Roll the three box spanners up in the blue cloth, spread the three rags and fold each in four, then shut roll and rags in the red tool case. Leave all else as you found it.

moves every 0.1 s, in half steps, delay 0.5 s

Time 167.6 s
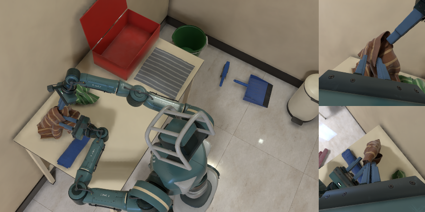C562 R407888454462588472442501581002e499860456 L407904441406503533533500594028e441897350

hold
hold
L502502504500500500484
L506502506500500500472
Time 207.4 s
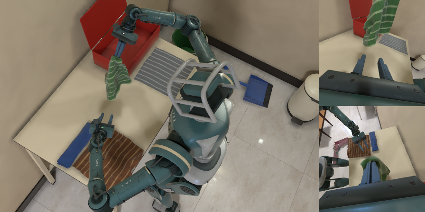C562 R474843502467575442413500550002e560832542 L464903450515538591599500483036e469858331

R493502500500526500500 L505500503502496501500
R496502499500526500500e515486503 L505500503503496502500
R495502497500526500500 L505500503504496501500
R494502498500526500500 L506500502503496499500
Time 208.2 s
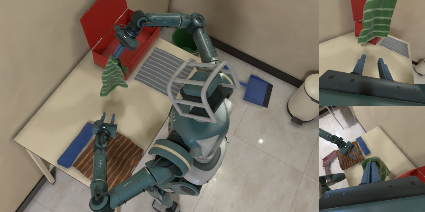C562 R472844501448574459438500579002e567829544 L466903452510534594599501489036e470860330

R496502499500524500500 L505500503503498499500
R496502499500526500500 L505500503503496499500
R496502499500526500500 L506500502503496499500
R496502499500526500500 L506500502503496499500
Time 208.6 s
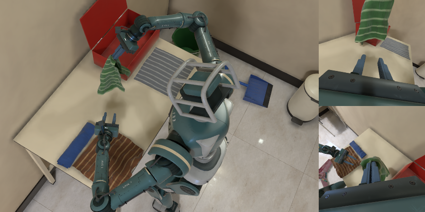C562 R470844501440574470455501589002e568827544 L468903452507532595600500492036e471862330

R497502501500526500500 L503500502503496499500
R497502501500526500500 L505500503503496502500
R497502501500526500500e490478489 L506500502503496502500
R497500501502526501500 L506500502503496499500
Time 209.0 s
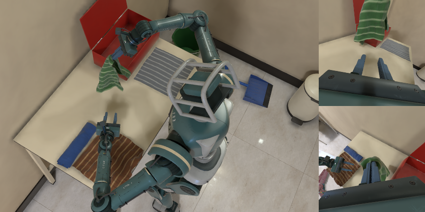C562 R469845501436574482473500596002e568824543 L469903453505530595600500495036e472863330

R498502499502526501500 L504500501503496499500
R498504499500526500500 L505500503503496499500
R497502501500526500500 L505500503503496499500
R497500501500526500500 L506500502503496499500
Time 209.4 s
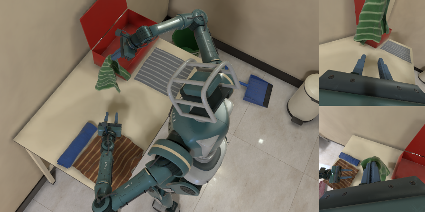C562 R468845501433574495493501600002e566821541 L470903453502528596600501498036e473865329

R498502499500526500500 L506500502503496499500
R498502499500526500500 L505500503
R497502501500526500500 L505500503503496499500
R497502501500526500500 L506500502504496501500
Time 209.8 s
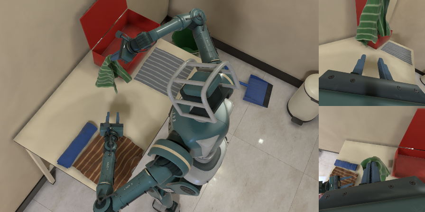C562 R468846500434574509513500599002e563817539 L471903454499526597600501501036e474867329

R498502499500526500500 L506502502503496499500
R500500500500526500500 L505500503503496499500
R500502500500526500500 L505500503
R501502498502524501500 L504500501502496501500e511516498
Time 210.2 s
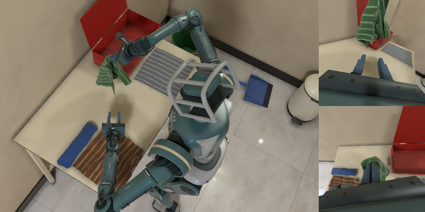C562 R467846500437574522533500594002e559814536 L472903454497524597600500503036e474869329

R498500499502514501500 L503500499e509514497
Le503504499
hold
hold
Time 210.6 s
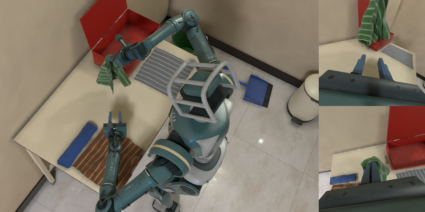C562 R467846500442574534551501586002e553811531 L474903455493522597600500507036e476872329

R501500498
hold
hold
R501500498
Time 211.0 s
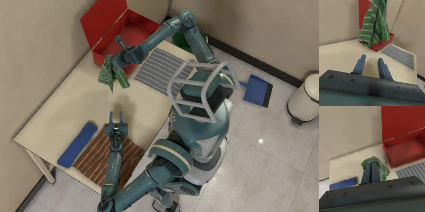C562 R467847500446574540561501580002e550810529 L474903455492521597600500508036e477874329

hold
hold
hold
hold
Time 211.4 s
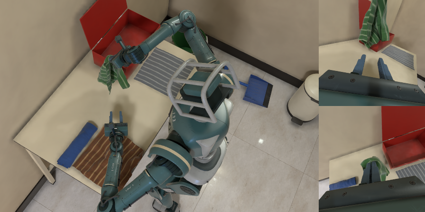C562 R467847500446574540560500580002e550810529 L474903455492521597600500508036e477874329

hold
hold
L495496526503500499500
L489492553503498499497
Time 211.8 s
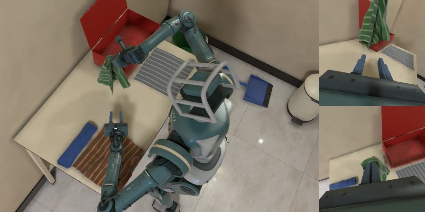C562 R467847500446574540560500580002e550810529 L474903455492521597600500508036e477874329

L487490563503498499500
L489490560504498501500
R500500500 L491492554504496501500
L492494549
